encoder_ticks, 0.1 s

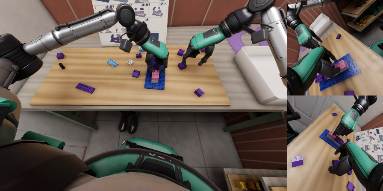R joints 64 29 -39 87 86 -94 -53, 520 -88 95, 1 0 -100, -12 99 0, 32, tips 15 14 124, 15 79 125, 6 43 74, -10 40 66, -22 39 59. L joints 81 50 -73 111 96 -64 -27, 455 59 86, 0 1 -100, -13 99 1, 12, tips 15 -28 124, 15 -66 125, 7 -44 74, -10 -40 66, -21 -39 59. Torso joints 209. Base. Camera 141 19 419, 46 16 -87, 25 -97 -4
2773,2383,1599,3043,3027,978,1442,32,15,14,124,15,79,125,6,43,74,-10,40,66,-22,39,59,2974,2614,1222,3308,3136,1322,1744,12,15,-28,124,15,-66,125,7,-44,74,-10,-40,66,-21,-39,59,209,0,0,2048

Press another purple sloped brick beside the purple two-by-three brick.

2773,2383,1599,3043,3027,979,1442,31,14,15,124,15,79,125,6,43,74,-10,40,66,-21,39,59,2997,2611,1241,3310,3156,1293,1759,31,15,-14,124,15,-79,125,6,-44,74,-10,-40,66,-21,-39,59,209,0,0,2048
